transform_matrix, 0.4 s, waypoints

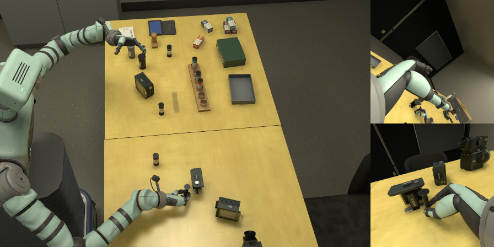R 683 -166 767, 50 65 -57, 79 -62 -2, 1, tips 13 30 104, 13 49 106, 5 38 53. L 511 232 1161, 4 -99 16, -100 -3 3, 81, tips 13 10 103, 18 -89 104, 3 -89 105. Camera 565 -933 2258, 8 59 -80, 99 -11 2
right matrix: 0.366 0.786 0.499 0.683 0.440 -0.618 0.651 -0.166 0.820 -0.018 -0.572 0.767; gripper: 0.001; thumb: 0.013 0.030 0.104; index: 0.013 0.049 0.106; middle: 0.005 0.038 0.053
left matrix: 0.022 -0.999 0.039 0.511 0.161 -0.035 -0.986 0.232 0.987 0.028 0.160 1.161; gripper: 0.081; thumb: 0.013 0.010 0.103; index: 0.018 -0.089 0.104; middle: 0.003 -0.089 0.105

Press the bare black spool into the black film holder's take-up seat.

right matrix: 0.421 0.783 0.458 0.697 0.443 -0.618 0.649 -0.163 0.792 -0.070 -0.607 0.766; gripper: 0.000; thumb: 0.014 0.040 0.101; index: 0.015 0.038 0.102
left matrix: 0.022 -0.999 0.039 0.512 0.161 -0.035 -0.986 0.232 0.987 0.028 0.160 1.161
